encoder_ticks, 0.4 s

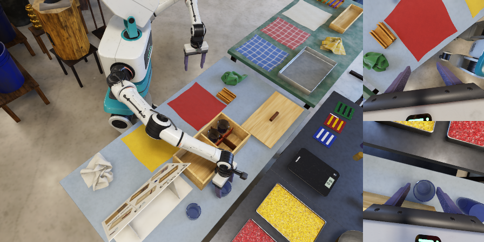R joints 101 49 -132 43 -65 62 23, 589 -573 70, 17 -11 -98, -56 -83 0, 88. L joints -65 145 71 115 107 -78 5, 387 122 164, 0 -1 -100, -94 -34 0, 88. Torso joints 369. Base. Camera 374 -951 1211, -2 54 -84, 100 9 4
3193,2602,551,2542,1313,2755,2311,88,1305,3697,2861,3359,3265,1161,2108,88,369,0,0,2048

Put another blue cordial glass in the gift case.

3193,2602,551,2542,1313,2755,2311,78,1305,3697,2861,3359,3265,1161,2108,88,369,0,0,2048
